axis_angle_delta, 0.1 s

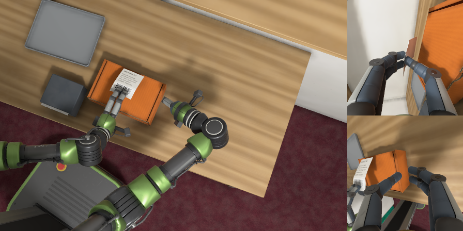R 598 -206 911, 16 46 -87, 13 -89 -44, 13, tips 0 -16 145, 12 14 146, -12 15 146. L 528 -47 932, 97 20 -17, -17 -3 -98, 0, tips 0 6 144, 12 -7 146, -12 -6 146. Base. Camera 385 -345 2309, 13 8 -99, 56 -83 0

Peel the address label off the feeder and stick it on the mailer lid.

right position: 0.1 0.0 0.0; rotation: 0.78 0.63 -0.04 0.1; gripper: 1.3; thumb: 0.0 -0.1 0.0; index: 0.0 0.0 0.0; middle: 0.0 0.0 0.0
left position: 0.0 -0.1 -0.4; rotation: -0.47 0.88 -0.02 0.5; thumb: 0.0 -0.8 -0.3; index: 0.0 1.0 -0.5; middle: 0.0 0.9 -0.4
base: 0.0 0.0 0.0
